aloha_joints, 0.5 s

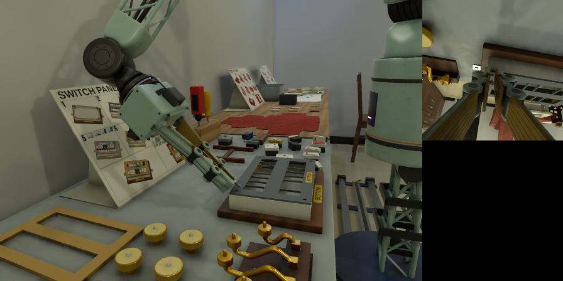R joints -44 70 71 29 78 24, 478 655 76, -71 -3 -70, 5 -100 -1, 7. Torso joints 224. Base. Camera 291 1153 304, 37 -89 -26, -93 -38 -5
[-0.768, 1.221, 1.240, 0.505, 1.355, 0.426, 0.04, 0.224, 0.000, 0.000, 0.000]

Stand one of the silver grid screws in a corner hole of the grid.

[-0.846, 1.037, 1.518, 0.388, 0.922, 0.499, 0.03, 0.224, 0.000, 0.000, 0.000]
